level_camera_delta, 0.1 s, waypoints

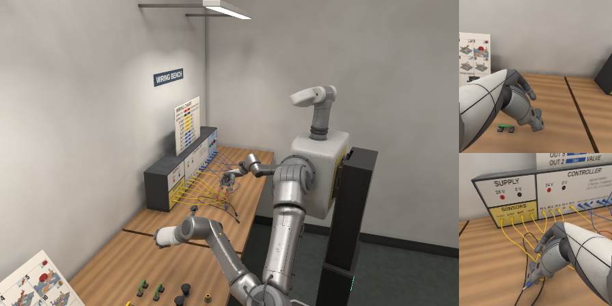R -10 819 1473, -35 80 -48, -71 11 70, 12, tips 16 31 123, 18 71 124, 6 47 80, -11 44 71. L -221 749 929, -5 80 60, 100 0 8, 12, tips 17 -31 122, 18 -71 123, 7 -46 80, -11 -43 71. Base. Camera 932, 1 37 93, 100 -2 0

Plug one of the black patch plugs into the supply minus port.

R524504460501458503500t500500500i500499499m500500500r500500499 L500500500500499500499t500500500i500501500m500500500r500500499 B500500500
